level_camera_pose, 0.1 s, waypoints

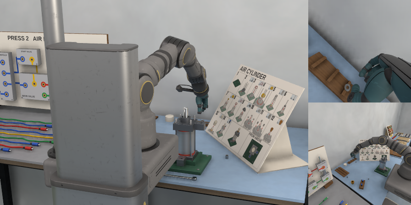R 186 565 1802, 0 100 -1, 41 0 91, 11, tips 14 23 90, 14 56 91, 5 36 62. Base. Camera 1414, -1 27 96, 100 2 0
R547641700500600499541500591011t500500500i500500500m500500500 B500500500

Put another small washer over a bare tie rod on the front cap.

R547648700500600499540501592012
